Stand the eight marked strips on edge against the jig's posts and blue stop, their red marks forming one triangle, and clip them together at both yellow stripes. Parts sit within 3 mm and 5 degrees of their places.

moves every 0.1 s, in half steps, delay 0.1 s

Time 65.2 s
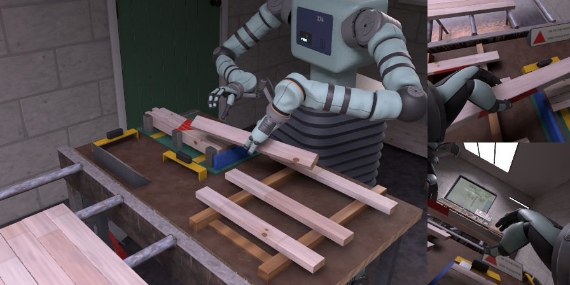C527 R507635570469555422451421463047t513509605i518569605m504569605e512626685 L525639533488569572550442564035t513485605i518437605m503436605e616602507

R536468433486490514500 L446478543519494483500
R535472440486490512500e506500438 L463482531512496490500
R527476453489492510500 L483488517505498495500
R519482468493494505500
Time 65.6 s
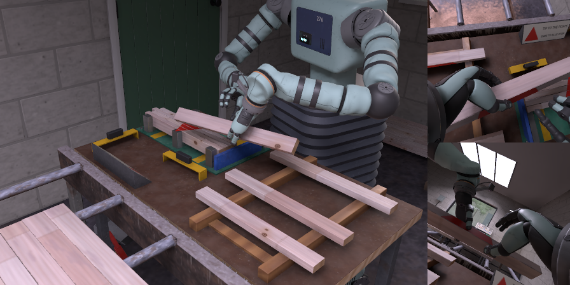C527 R514628556470544415462413469047t513509605i518569605m504569605e514627672 L516636540492562578541431559035t513485605i518437605m503436605e603601509

R510490486
R504494499 L500494502500500502500
R501496504498500500500
L501496504
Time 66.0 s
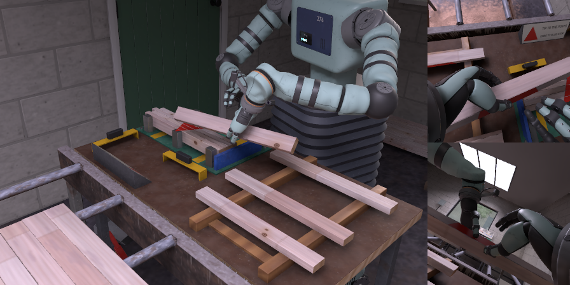C527 R515628554470542414463412470047t513509605i518569605m504569605e514627670 L516636539492562578541431559035t513485605i518437605m503436605e603601509

hold
hold
hold
R499504494t500505500i500494500m500494500
R495514485498500500500t500511500i500489500m500489500
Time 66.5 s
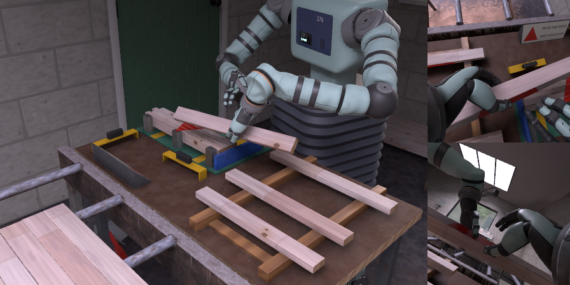C527 R514629553470542414463412470043t513511605i518566605m504566605e515627669 L516636540492562578541431559035t513485605i518437605m503436605e604601509

R492520477t500512500i500488500m500488500
R491524473496500499500t500511500i500488500m500488500
R494520477t500510500i500494500m500495500
R495514483t500504500i500494500m500495500
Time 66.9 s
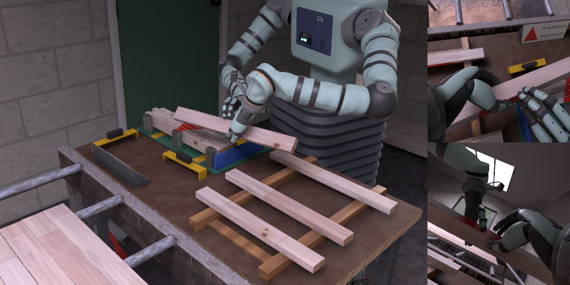C527 R512634547471540413462412472019t513523605i518555606m504555606e518628664 L516636539492562578541431559035t513485605i518437605m503436605e604601509

R497506492t500500499i500498499m500499499
Rt501514495i499489496m500494497
Rt503527488i499481492m500490495
Rt504536482i498476489m500487495
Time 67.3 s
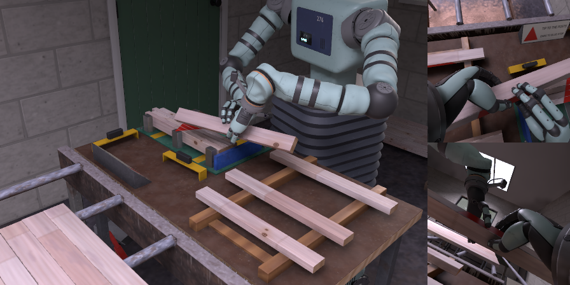C527 R512635546471540413462412472015t513525604i519553605m504553605e518628663 L516636540492562578542431559035t513485605i518437605m503436605e604601509

R500496502498500500500t504536481i498475488m500487494
Rm500486494
hold
Rt505532484i497476489m501487494
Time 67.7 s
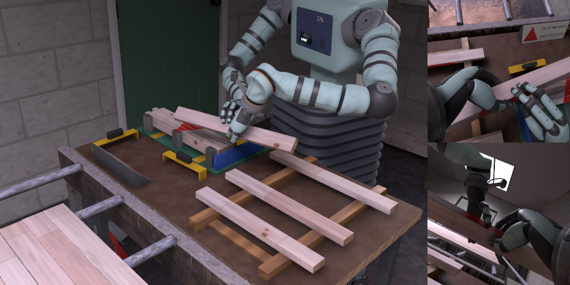C527 R512635546471540413462412472015t513526604i519553605m503553605e518628663 L516636539491562578542431559035t513485605i518437605m503436605e604601509

Rt504529486i498478491m501488495
Rt504526489i498480492m501489496 Lt503460483m501514496
R501496504t503524490i500482493m501491496
R499496504t503522492i502484494m501492497
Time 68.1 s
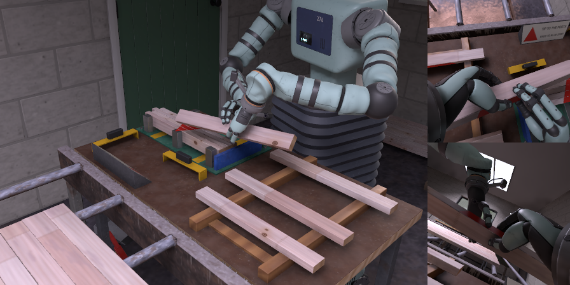C527 R512635546471540413462412472015t513525604i519553605m503553605e518628663 L516636540492562578542431559035t512485604i518437605m503436605e603601509

Rt501520493i498486494m501493497
Rt501518494i498487495
Rt501517494m500494497
Rt501520493i500486495m500493497
Rt502524491i500484494m500492497 Lt502478494i499514497m500508498
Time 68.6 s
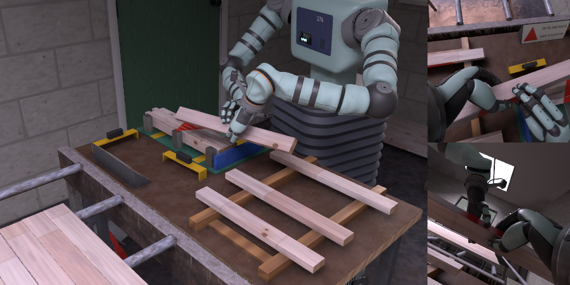C527 R512635546471540413462412472016t513524604i517553605m504553605e518628663 L516636540492562578541431559035t512484604i518437605m503436605e603601509

R499496504t502527489i500482493m500491497 L500496502t501500500i500501500m500501500
Rt502527488i499481492m500491496 L501496504t500501500i500499500m500499500
R499496504t502527489 L499496504t500501500i500498500m500498500
R492498512t503526489i498483493e489492506 L497490496t500501500i500498500m500498500
